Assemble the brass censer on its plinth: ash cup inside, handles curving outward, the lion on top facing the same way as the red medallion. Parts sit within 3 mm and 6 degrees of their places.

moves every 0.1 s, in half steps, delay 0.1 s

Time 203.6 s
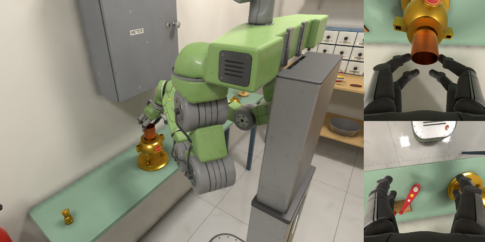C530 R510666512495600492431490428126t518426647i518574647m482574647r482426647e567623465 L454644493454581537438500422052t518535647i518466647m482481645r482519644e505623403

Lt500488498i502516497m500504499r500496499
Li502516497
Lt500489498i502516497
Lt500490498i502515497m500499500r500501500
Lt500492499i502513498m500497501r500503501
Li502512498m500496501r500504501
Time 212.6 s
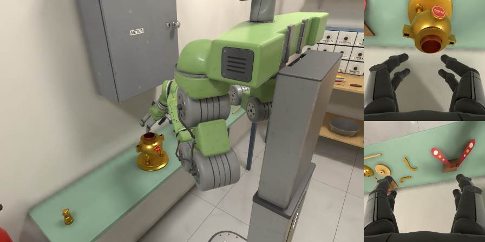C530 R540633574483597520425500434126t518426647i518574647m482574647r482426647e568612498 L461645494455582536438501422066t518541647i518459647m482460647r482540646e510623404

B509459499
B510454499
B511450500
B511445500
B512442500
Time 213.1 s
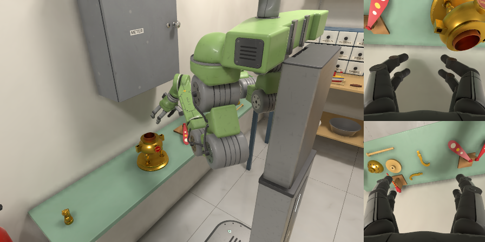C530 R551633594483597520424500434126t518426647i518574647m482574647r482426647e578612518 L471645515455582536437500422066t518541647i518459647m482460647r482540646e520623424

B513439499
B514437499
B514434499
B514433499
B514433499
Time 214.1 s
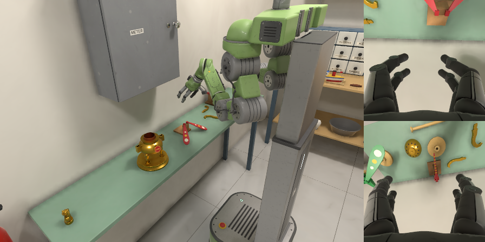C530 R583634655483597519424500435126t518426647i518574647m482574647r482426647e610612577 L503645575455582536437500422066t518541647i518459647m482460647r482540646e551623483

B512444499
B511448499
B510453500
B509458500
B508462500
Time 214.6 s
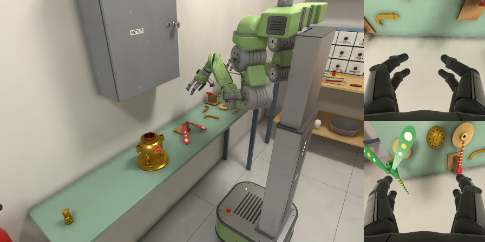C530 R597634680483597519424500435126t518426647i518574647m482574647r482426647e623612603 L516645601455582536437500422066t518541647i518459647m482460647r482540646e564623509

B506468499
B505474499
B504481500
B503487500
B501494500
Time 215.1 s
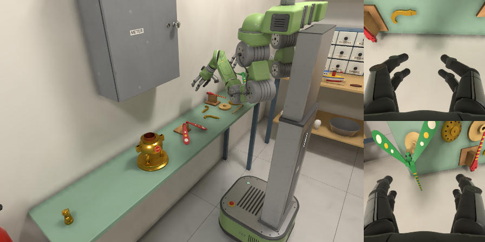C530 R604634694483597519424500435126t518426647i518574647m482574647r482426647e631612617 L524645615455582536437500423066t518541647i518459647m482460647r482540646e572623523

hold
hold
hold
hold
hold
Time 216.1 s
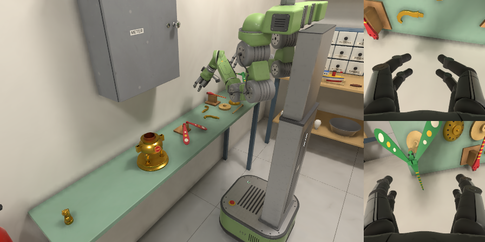C530 R605634695483597520424500435126t518426647i518574647m482574647r482426647e632612618 L526648618459585534447508415050t518533647i518467647m482468647r482532646e572622527

L513540519508452469500t500488496i500518495m500518495r500482495
L515540518506450470500t500497500i500504500m500503500r500497500
L514540516504450471500t500493499i500510498m500510498r500490498
L514540516505450473500t500503502i500495502m500494502r500505502
L514540516505450473500
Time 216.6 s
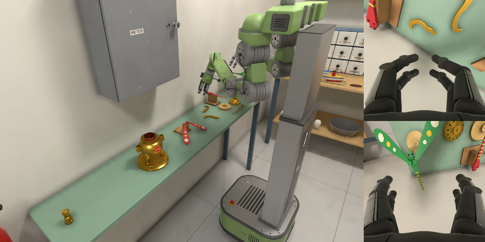C530 R605634695483597520424500435126t518426647i518574647m482574647r482426647e632612618 L529658622469592524487521403026t518522645i518480645m482481645r482520645e569618536

L514540516504450475500m500494502r500506502
L512540517500448477500
L513540519498446477500
L515540518496446478500
L515542518497448480500
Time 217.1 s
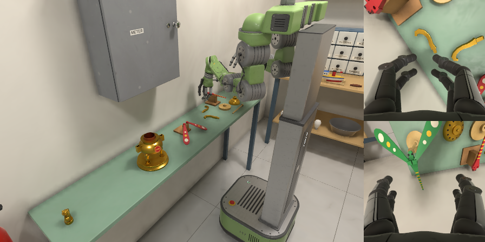C530 R605634695483597520424500435126t518426647i518574647m482574647r482426647e632612618 L533670628482598513541519411032t518524647i518476646m482476647r482524646e566615546

L515540518497448480500
L512540517495446480500
L512538517494448483500
Re499498503 L511532513493458487500e487498536
L510522509497468491500
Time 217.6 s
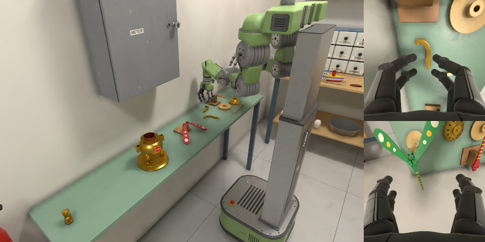C530 R605634695483597520424500435126t518426647i518574647m482574647r482426647e632612618 L537681633496600502579505439032t518524647i518476646m482476647r482524646e562611557

L505512502498482494500
hold
hold
hold
hold
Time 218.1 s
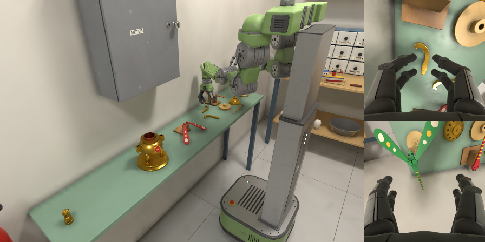C530 R605634695483597520424500435126t518426647i518574647m482574647r482426647e632612618 L539685634500600500588499452032t518524647i518476646m482476647r482524646e561611561

hold
L502520493501502502500
L502538489t500497500i500502500m500503500r500498500
L502544489t500495500i500504500m500505500r500495500
L501532496m500505500
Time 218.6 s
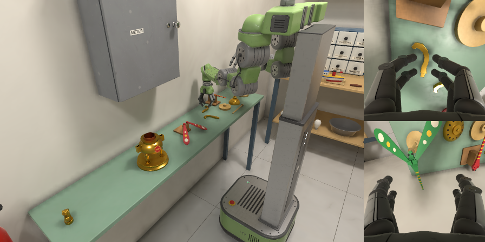C530 R605634695483597520424500435126t518426647i518574647m482574647r482426647e632612618 L539690633500600500587500451029t518522647i518477646m482477647r482523646e561613560

L501528496t500496500i500504500m500505500r500495500
L501522496t500499500i500500501m500501500r500499500
L501514497t500494498i500508498m500509497r500492497
L501504497t500499500i500502500m500501500r500499500
Lt500497499i500505498m500505498r500495499
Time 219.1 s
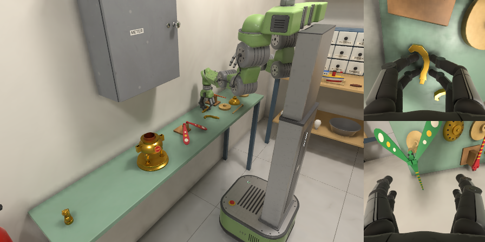C530 R605634695483597520424500435126t518426647i518574647m482574647r482426647e632612618 L539696633500600500587500451017t518516646i518483646m482485646r482515645e561616561

Lt500494498i500509497m500510496r500491497
Lt500488495i500517493m500518492r500483493
L499496498t500485494i500520491m500522490r500479490
L499482498t500483492i500522489m500525488r500476488
L501468497i500522489m500525487
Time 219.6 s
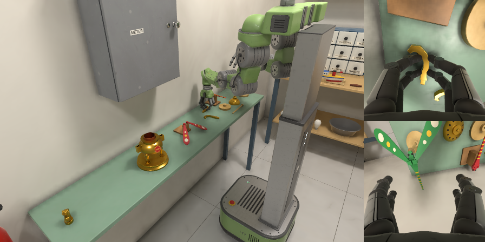C530 R605634695483597520424500435126t518426647i518574647m482574647r482426647e632612618 L539696633500600500587500451010t518514645i518488644m482487645r482513645e561616560

L501462497t500483492m500526487r500475488
L501464497t500482491i500524487m500528485r500473486
L501474497t500479489i500528484m500531482r500470483
Lt500477487i500531481m500534479r500467480
hold
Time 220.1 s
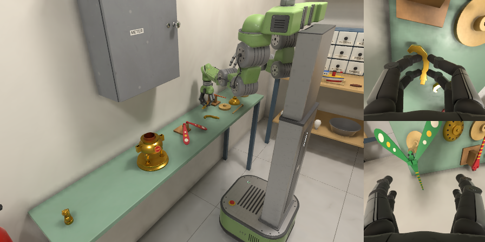C530 R605634695483597520424500435126t518426647i518574647m482574647r482426647e632612618 L539688633499600500587501451009t519513645i518488644m482487645r482512645e562613559

Li500531482
hold
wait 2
L519458481e511502477
L537420466
L547398458
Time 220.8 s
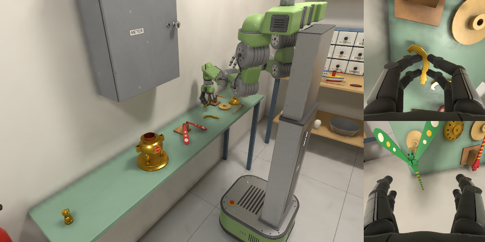C530 R605634696483597519424500435126t518426647i518574647m482574647r482426647e632611618 L541683631499600500587500451009t519513645i518488644m482487645r482512645e562613558

L545406459
L530438472
L511476490
L501496497
hold
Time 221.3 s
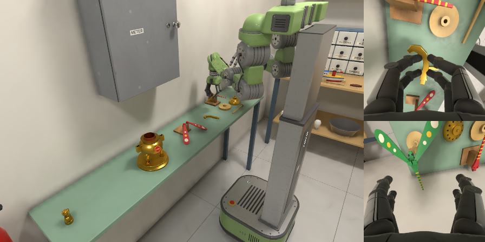C530 R605633695483597520424500435126t518426647i518574647m482574647r482426647e632611618 L549668624499600500587501451009t519513645i518488644m482487645r482512645e567609549

hold
hold
hold
hold
L501498496
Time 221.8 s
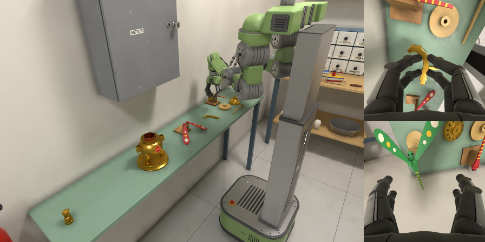C530 R605633695483597520424500435126t518426647i518574647m482574647r482426647e632611618 L549668624499600500587500451009t519513645i518488644m482487645r482512645e567608549

hold
hold
hold
B500501501
B497506507
B491516517
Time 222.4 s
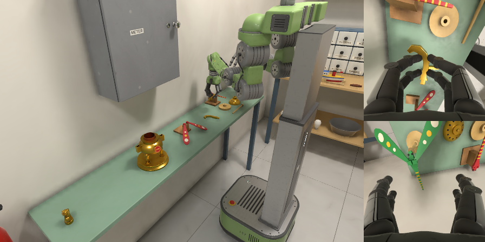C530 R605634695483597520424500435126t518426647i518574647m482574647r482426647e632611618 L549668624499600500587500451009t519513645i518488644m482487645r482512645e567608549

B484527531
B477538543
B472546553
B467552559
B465556564
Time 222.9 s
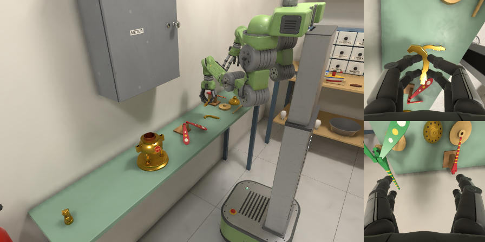C530 R584634675481597517432500426126t518426647i518574647m482574647r482426647e619611601 L536668598500600499592500462008t519513645i518488644m482487645r482512645e564608524

B464557566
B465555565
B467551561
B471546554
B477538545
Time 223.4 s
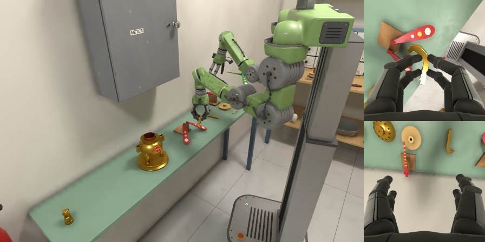C530 R550633629478597513451500413126t518426647i518574647m482574647r482426647e602611565 L522668543500600500599500484008t519512645i518488644m482487645r482512645e565608479

Lt499478489i501531482m501535479r501467480 B483529534
B490518520
hold
hold
hold
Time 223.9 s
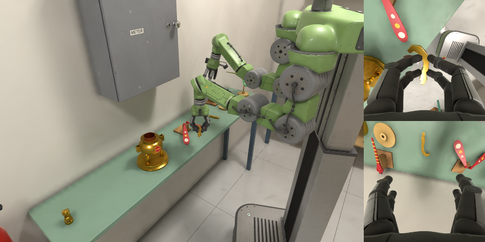C530 R539633604476597511460501408126t518426647i518574647m482574647r482426647e596611548 L519668516500600500600500494009t518513645i518488644m482487645r482512645e568608457

hold
hold
hold
hold
R501498497 Lt499478488i501531482m501535479r501467480
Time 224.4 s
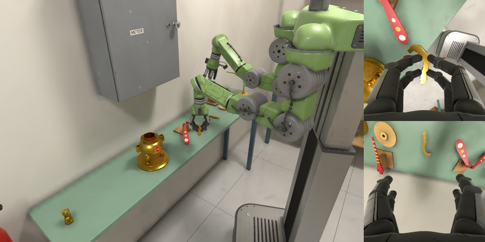C530 R539634606476597510460500408126t518426647i518574647m482574647r482426647e597611548 L519668518500600500600500494009t518513645i518488644m482487645r482512645e569608458

Li501531482m501535479r501467480
Li501530482m501535479r501468480
Li501530482m501535479r501468480
L492486490506496504500i501530482m501535479r501468480
L481472481512492511500i501530482m501535479r501468480
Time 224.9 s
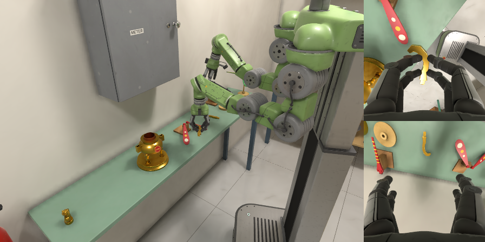C530 R539634606476597510460500408126t518426647i518574647m482574647r482426647e596611548 L519668518500600499600500494009t518513645i518488644m482487645r482512645e568608458

L464452470521484516500i501530482m501535479r501468480
L449438465529478522500
L441428459534476524500
L438426458536476523500
L438426458538474523500
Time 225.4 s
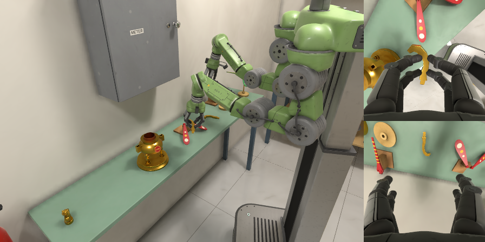C530 R539634606476597510460500408126t518426647i518574647m482574647r482426647e596611548 L508656511484597518598515510009t518513645i518488644m482487645r482512645e573610447

L438428458538476523500
L436436457539478520500
L433444454541478519500
L428460451542478517500
L423474451544480516500
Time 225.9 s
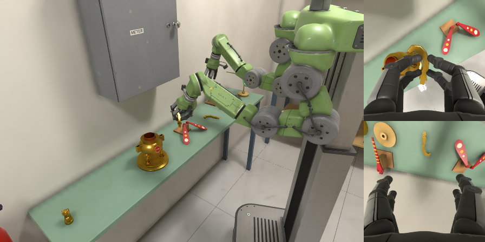C530 R539634606476597510460500408126t518426647i518574647m482574647r482426647e596611548 L491639501461581544590524537009t518513645i518488644m482487645r482512645e577614436

L418488449544482516500
L415498445546482516500
L413504446548484515500
L411504447547486513500
L411506447547488513500
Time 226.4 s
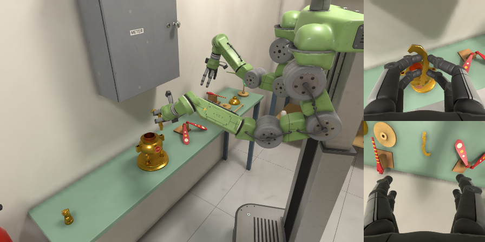C530 R539634606476597510460500408126t518426647i518574647m482574647r482426647e596611548 L469635489443553563580515559009t518513645i518488644m482487645r482512645e576622430

L414508448549490512500
L424522453550492510500
L437538461550494510500
L457558475546494509500
L478572485539496507500
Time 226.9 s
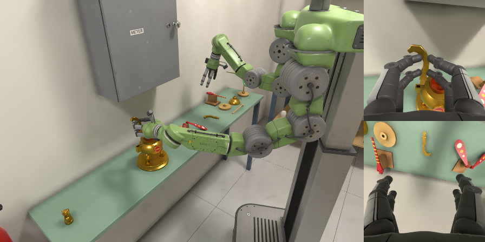C530 R539634606476597510460500408126t518426647i518574647m482574647r482426647e596611548 L449637478435521573574497567009t518513645i518488644m482487645r482512644e566630427

L494564494525498506500
L501540497
L503514501
hold
L502498499
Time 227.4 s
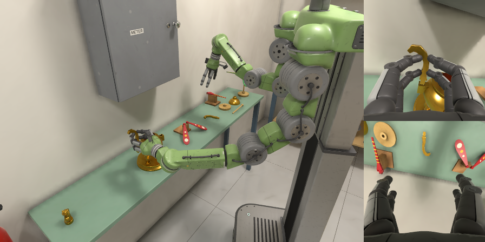C530 R539633606476597510460500408126t518426647i518574647m482574647r482426647e597611548 L444651475433500574573485566009t518513645i518488644m482487645r482512644e563636426

hold
hold
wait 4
L503498501
hold
hold
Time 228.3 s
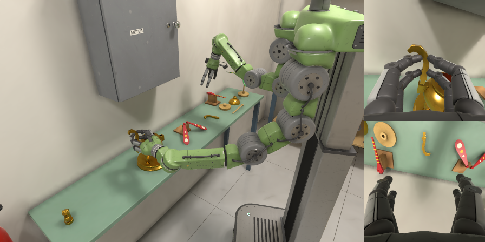C530 R539633606476597510460500408126t518426647i518574647m482574647r482426647e597611548 L444651476433501574573485566009t518513645i518488644m482487645r482512644e563636426

L502496499
hold
hold
L500498500502500499500
L497500503
L495502504502500499500
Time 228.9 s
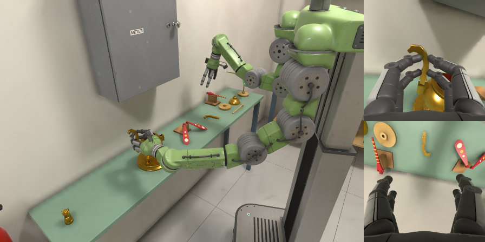C530 R539633606476597510460500408126t518426647i518574647m482574647r482426647e597611548 L444650476433500574573484566009t518513645i518488644m482487645r482512644e562636426

L497504503
L501508502
L502508499
L502504499
hold
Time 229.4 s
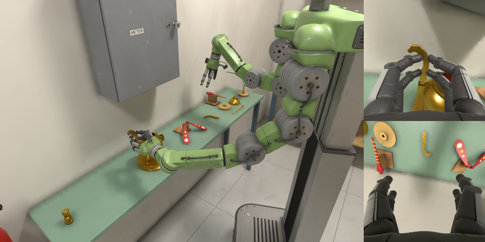C530 R539633606476597510460500408126t518426647i518574647m482574647r482426647e597611548 L443652477433500574573484566009t518513645i518488644m482487645r482512644e561636427

L502500499i501530482m501535478r501468480
hold
hold
L504506499
L504516499
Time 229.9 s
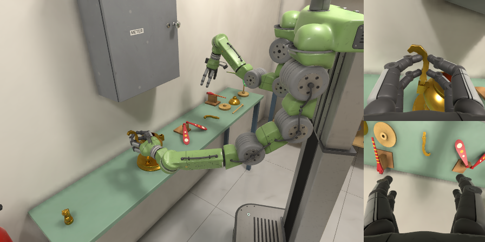C530 R539634606476597510460500408126t518426647i518574647m482574647r482426647e597611548 L443653477433500574573484566009t518513645i518488644m482487645r482512644e561636427

L502520499
L502514499
hold
hold
hold
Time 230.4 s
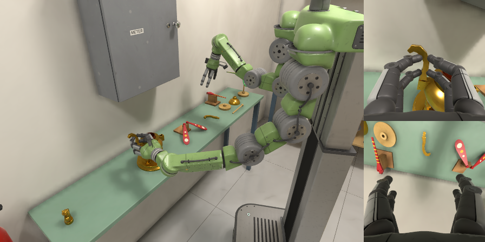C530 R539633606476597510460500408126t518426647i518574647m482574647r482426647e597611548 L443657477433500574573484566009t518513645i518488644m482487645r482512644e560637427

hold
Lt500485493i501521490m501525488r501478489
Lt500496499i500505498m500506498r500494498
Lt500501500i500499500m500499500r500501500
Lt500501500i500499500m500499500r500501500
Lt500502500i500499500m500499500r500501500
hold
Lt500501499m500500499r500501499
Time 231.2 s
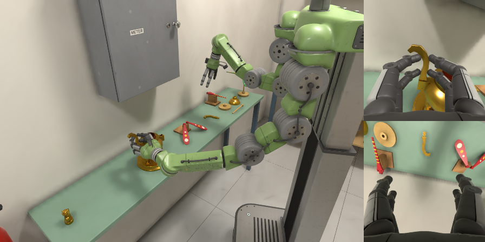C530 R539633606476597510460500408126t518426647i518574647m482574647r482426647e597611548 L443657477433500574573484566014t518516646i518485645m482484646r482515645e560637427

Li500500499m500500499
hold
hold
L506498494t500499500
L517498481
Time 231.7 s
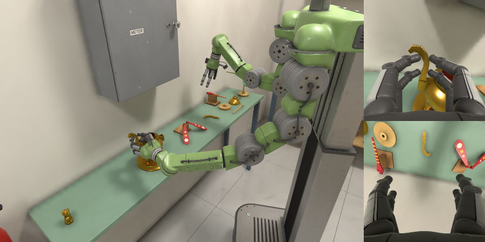C530 R539633606476597510460500408126t518426647i518574647m482574647r482426647e597611548 L443656477433500574573484566016t518517645i518485644m482484645r482516644e560637427

L529494468
L538486459i500500501m500499501r500501501
L539480461t500502501i500498501m500498501r500502501
L523484475502500499500t500503502i500497502m500497502r500503502
L507494491t500503501i500496501m500497501r500503501
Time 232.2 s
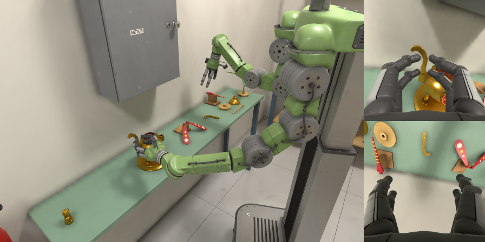C530 R539633606476597510460500408126t518426647i518574647m482574647r482426647e597611548 L450654469433500574573484566016t518516645i518484645m482483645r482516645e568639425

Lt500502501i500497501
hold
Lt500501500
Lt500501500
hold
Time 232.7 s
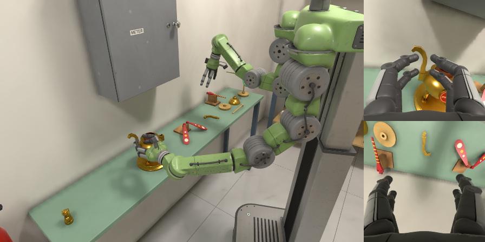C530 R539634606476597510460500408126t518426647i518574647m482574647r482426647e596611548 L451654469433500574573483566023t518519646i518481646m482480646r482519646e569639424

hold
R504518499499502498500t500501500i500499500m500499500r500501500
R505542496498502494500t500507500i500494500m500494500r500507500
R511570494495504491500t500512500i500488500m500488500r500512500
R513584495494504489500t500511500i500489500m500489500r500511500
